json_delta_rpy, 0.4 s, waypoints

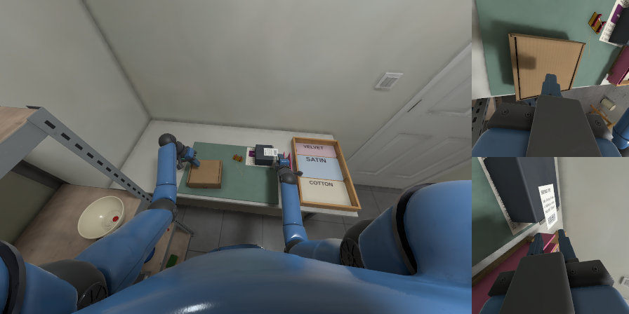R 603 -335 113, 87 -17 -47, 46 -8 89, 32. L 601 148 149, -1 -42 -91, -19 -89 42, 0. Base. Head -7 55. Camera 103 -9 895, 57 -7 -82, -12 -99 0

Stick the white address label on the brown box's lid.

{"right": {"position": {"x": 46.5, "y": -11.0, "z": -23.4}, "rotation": {"roll": -0.2, "pitch": 0.2, "yaw": -0.4}}, "left": {"position": {"x": -0.3, "y": 0.1, "z": 0.2}, "grip": 0.03}, "base": {"forward": 0.1, "left": 0.1, "turn_left": 0.0}, "head": {"pan": 0.1, "tilt": 0.0}}
